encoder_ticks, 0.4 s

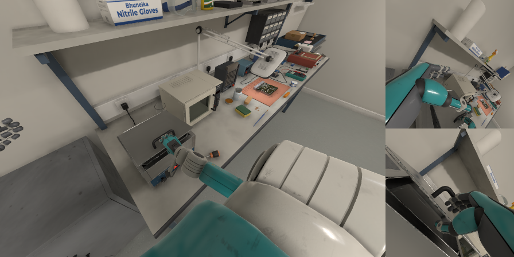R joints -15 19 -10 114 -24 -26 41, 338 -157 222, 61 0 -79, 79 0 61, 28, tips 10 11 82, 14 51 83, 3 46 82, -8 50 80, -18 53 72. L joints 35 34 -11 93 -77 54 -135, 395 97 456, -10 -99 3, -99 10 8, 63, tips 10 8 81, 14 -69 82, 3 -70 83, -8 -70 80, -19 -69 68. Torso joints 644. Camera 70 -52 632, 48 -44 -76, -68 -74 0
1881,2266,1934,3343,1778,1756,2510,28,10,11,82,14,51,83,3,46,82,-8,50,80,-18,53,72,2447,2436,1923,3109,1176,2664,509,63,10,8,81,14,-69,82,3,-70,83,-8,-70,80,-19,-69,68,644

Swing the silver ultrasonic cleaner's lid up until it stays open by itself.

2052,2345,1885,3392,1924,1568,2465,23,10,14,82,14,49,83,3,49,83,-8,50,80,-18,50,72,2449,2435,1922,3105,1176,2664,508,63,10,8,81,14,-69,82,3,-70,83,-8,-70,80,-19,-69,68,644
